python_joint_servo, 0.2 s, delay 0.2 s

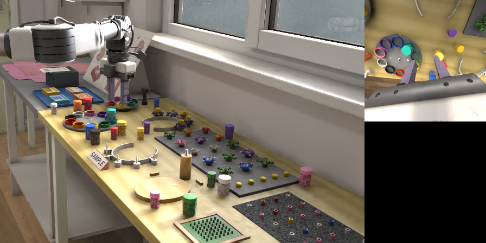R joints 64 93 -89 92 94 -90 28, 763 -169 106, 0 0 -100, 0 -100 0, 44. Torso joints 573. Base. Camera -212 -1168 488, 76 57 -31, 62 -79 5
arm.servo_j([1.118, 1.628, -1.559, 1.606, 1.632, -1.579, 0.488])
arm.gripper.move(0.044)
torso.move(0.573)
base.move(0.000, 0.000, 0.000)

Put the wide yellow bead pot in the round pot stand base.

arm.servo_j([1.210, 1.605, -1.591, 1.627, 1.605, -1.558, 0.407])
torso.move(0.571)
